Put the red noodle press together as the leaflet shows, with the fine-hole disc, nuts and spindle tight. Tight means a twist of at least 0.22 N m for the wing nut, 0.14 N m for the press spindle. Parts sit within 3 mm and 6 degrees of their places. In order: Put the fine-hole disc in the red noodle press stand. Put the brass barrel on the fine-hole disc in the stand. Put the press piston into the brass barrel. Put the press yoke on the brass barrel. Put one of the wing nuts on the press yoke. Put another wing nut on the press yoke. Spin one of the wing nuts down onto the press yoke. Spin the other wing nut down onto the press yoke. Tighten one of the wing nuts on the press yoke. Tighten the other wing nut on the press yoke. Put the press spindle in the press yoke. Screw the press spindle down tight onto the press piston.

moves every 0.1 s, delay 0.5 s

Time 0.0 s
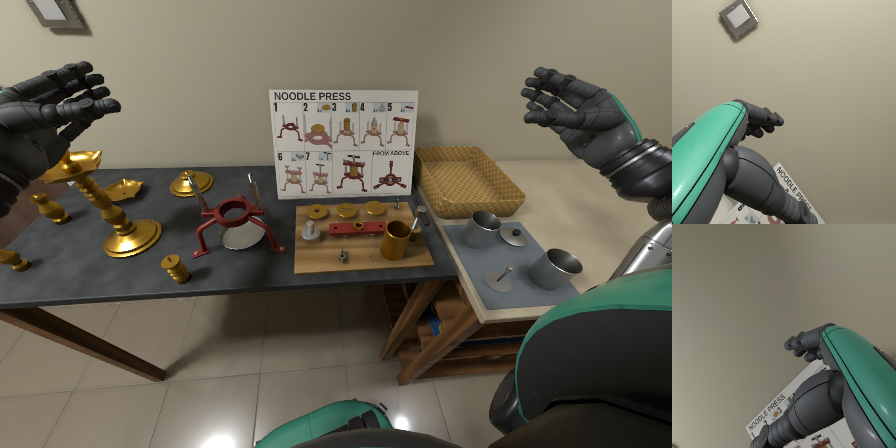C547 R577529347411488544546479586096t515488623i521606624m504606625r487607622l472604602e572603258 L422530336574483565567509426096t515512623i521394624m504394625r487393622l472396602e413596223 E480541

hold
B500498496
B501492487
R501500500 B501484473
B502476459
B502469446
B502462436
B501458428
B502455422
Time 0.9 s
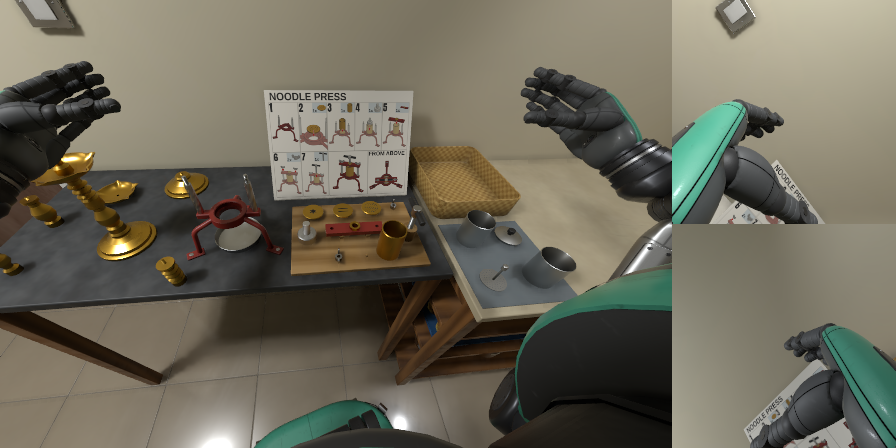C547 R577529347411488544546478586096t515488623i521606624m504606625r487607622l472604602e572603258 L422530336574483565567508426096t515512623i521394624m504394625r487393622l472396602e413596223 E480541

B502453419
B502452419
B501454422
B501458427
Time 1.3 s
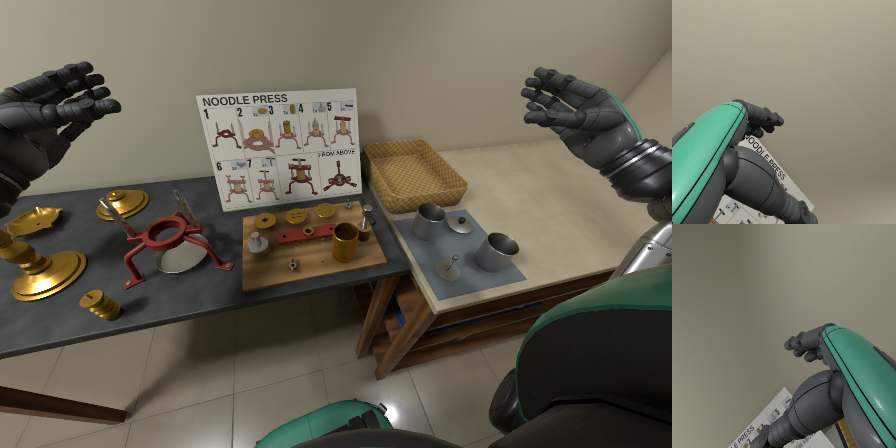C547 R577529347411488544546479586096t515488623i521606624m504606625r487607622l472604602e570603258 L422530336574483565567508426096t515512623i521394624m504394625r487393622l472396602e411596220 E480541

B501462435
B502468445
B502475457
B502484471
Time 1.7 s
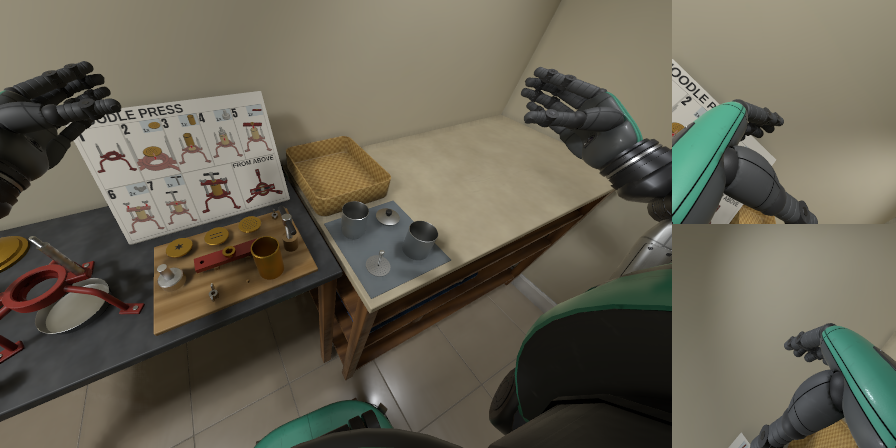C547 R577529346411488544546479586096t515488623i521606624m504606625r487607622l472604602e569602258 L422530336574483565567508426096t515512623i521394624m504394625r487393622l472396602e411596219 E480541

B501492486
hold
hold
hold
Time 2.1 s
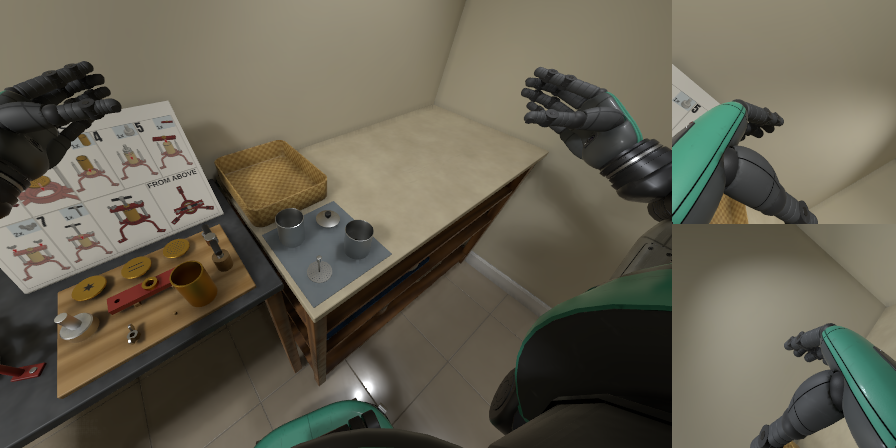C547 R577529347411488544546479586096t515488623i521606624m504606625r487607622l472604602e570602258 L422530337574483565567509426096t515512623i521394624m504394625r487393622l472396602e411596221 E480541

hold
hold
hold
hold
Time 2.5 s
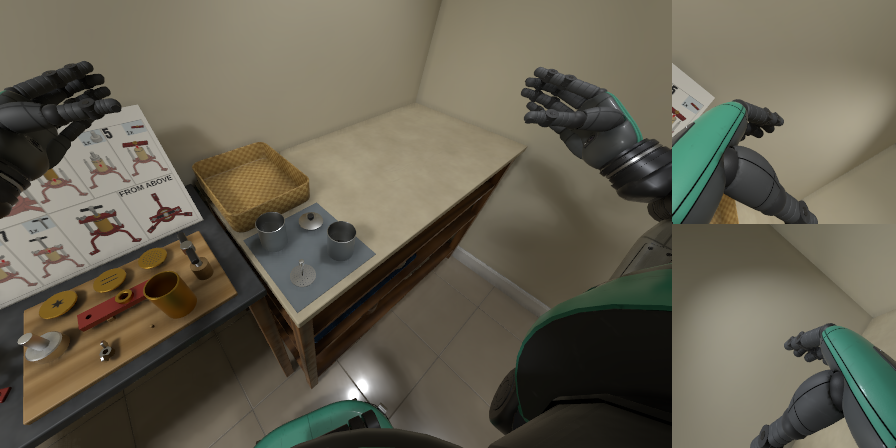C547 R577529347411488544546479586096t515488623i521606624m504606625r487607622l472604602e572602258 L422530337574483565567509426096t515512623i521394624m504394625r487393622l472396602e413596224 E480541

hold
E512498
E535494
E569488
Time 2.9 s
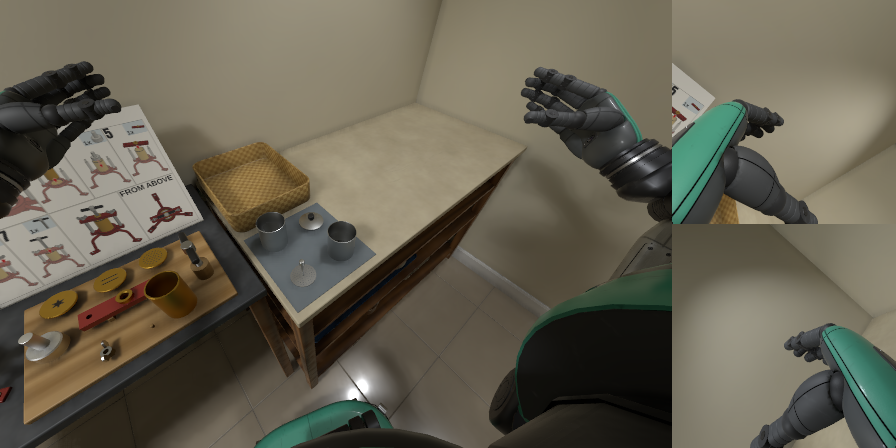C547 R577529347411488544546479586096t515488623i521606624m504606625r487607622l472604602e572602257 L422530336574483565567509426096t515512623i521394624m504394625r487393622l472396602e413596223 E480541

E603482
E631477
E651473
E659472
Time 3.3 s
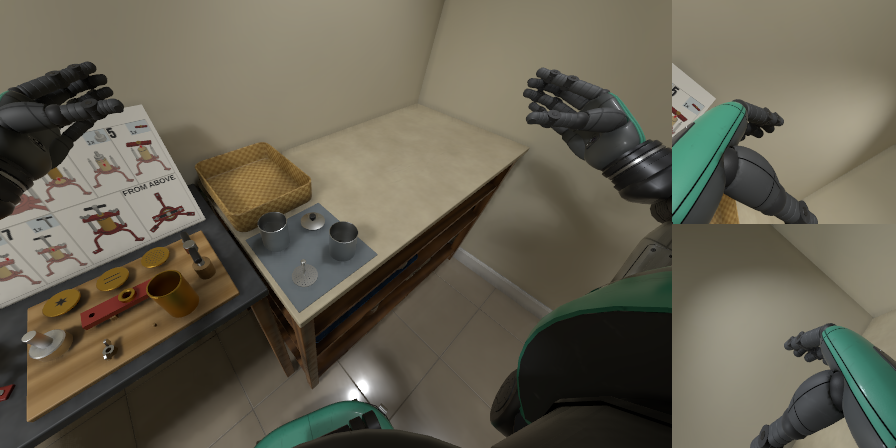C547 R579529345412488546547479586096t515488623i521606624m504606625r487607622l472604602e573603256 L424530338575483564566509425096t515512623i521394624m504394625r487393622l472396602e413596225 E481541

E655473
E638476
E612481
E576487
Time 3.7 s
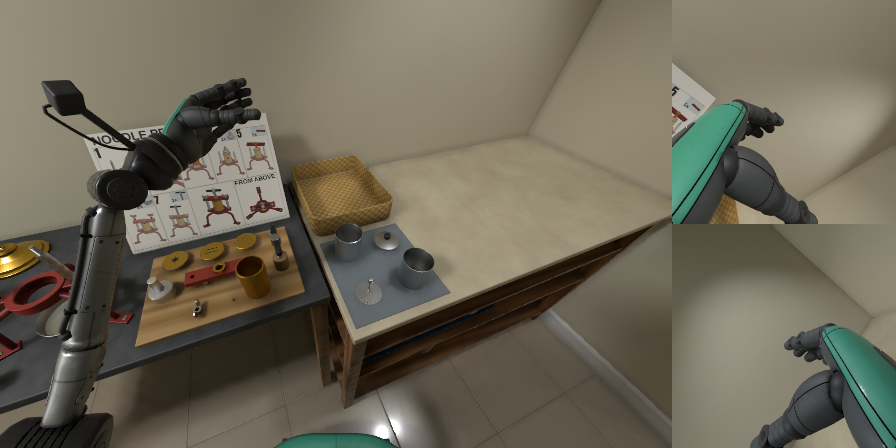C543 R618530304437488577577479560096t515488623i521606624m504606625r487607622l472604602e578604224 L473531358594483529531509405096t515512623i521394624m504394625r487393622l472396602e418598258 E504537

hold
hold
hold
hold
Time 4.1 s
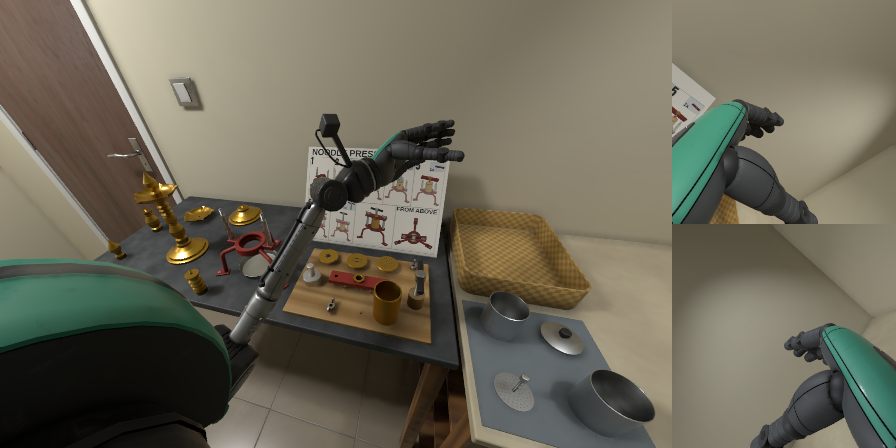C535 R640533219493488599598479504096t515488623i521606624m504606625r487607622l472604602e561607178 L553534348594483469470509405096t515512623i521394624m504394625r487393622l472396602e450600299 E540531

hold
hold
hold
hold
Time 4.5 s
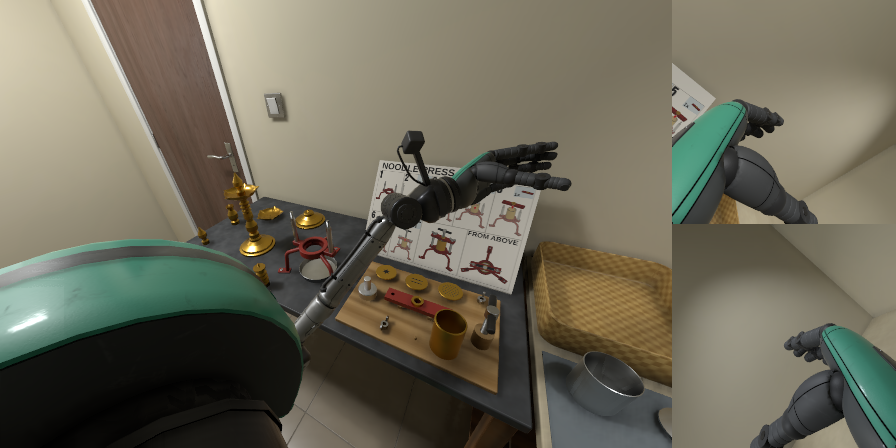C533 R635534192513488598597479485096t515488623i521606624m504606625r487607622l472604602e550608167 L575535334586483451452509413096t515512623i521394624m504394625r487393622l472396602e465602307 E551529

Li501500500r500508501l500501501
Li502500500m501500500r500538496l502520507
Lm502500500r502563471l505552498
Li502500500r502553450l507562471
Lr502526452l505541452
Lr501504473
Ll500500485
Ll501500498
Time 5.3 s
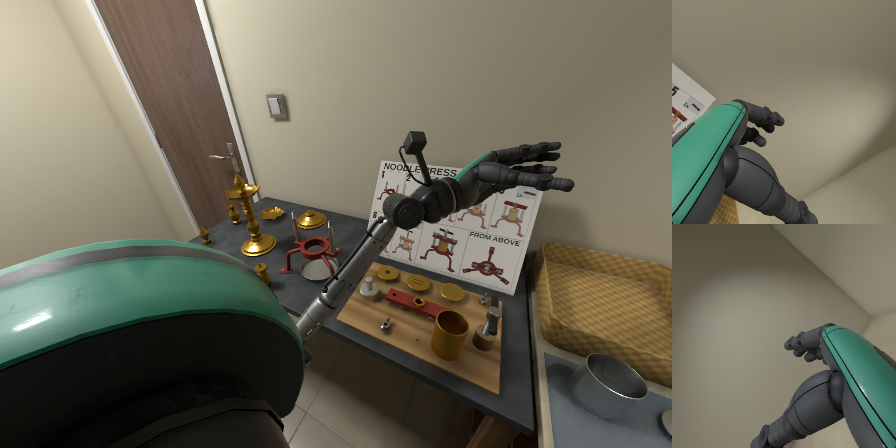C533 R635534191513488598596479485096t515488623i521606624m504606625r487607622l472604602e549608167 L576535334586483451452509413096t515512623i523395624m505394625r487434615l474420609e466602307 E552529

L498503502501500501500t500495501i500508501m500506500r500500499l500499497
L496509507503500503500t500489501i500514501m500511500l500499497
L492518515508500508500t500488501i500514500m500512500
L488527522513499513500t500487500i500505500m500512500
